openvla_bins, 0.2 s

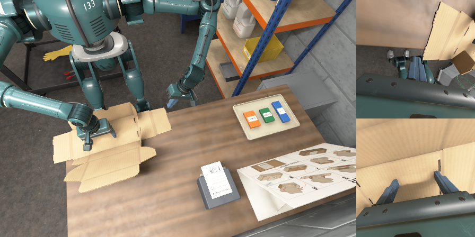R -322 85 799, -2 46 89, -95 28 -16, 87. L -38 -63 881, -49 53 69, -82 0 -58, 0. Base. Camera 1623, 2 -45 -89

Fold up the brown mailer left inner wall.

128 128 128 128 128 128 202 122 137 140 128 128 128 0 128 128 128
